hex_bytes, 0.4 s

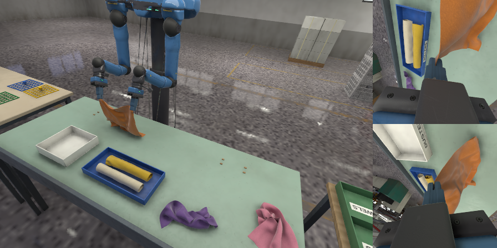R -517 583 1055, 11 79 -60, 46 49 74, 2. L -279 585 943, -14 86 -49, 39 51 77, 2. Base. Camera 824, 5 58 81, 100 -8 0

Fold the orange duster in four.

87A77396F7E9802803FD981A77297E7F48027FEFB9800800800
